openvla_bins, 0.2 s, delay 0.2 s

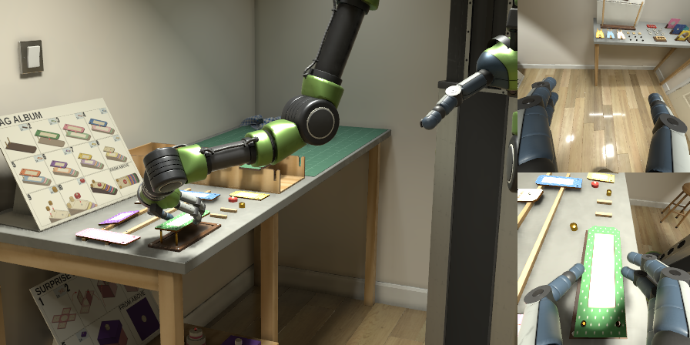R -177 101 1661, 36 45 82, 93 -8 -36, 56, tips 0 -37 146, 12 41 147, -12 32 147. L 281 -57 866, -43 72 -54, -85 -13 50, 126, tips 0 75 145, 12 -74 147, -12 -74 147. Base. Camera 547, 0 -97 -24

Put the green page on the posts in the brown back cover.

128 128 128 128 128 128 82 128 128 128 128 128 128 128 128 128 128 128 128 128 128 128 255 128 128 128 128 128 128 128 128 128 128 128 128
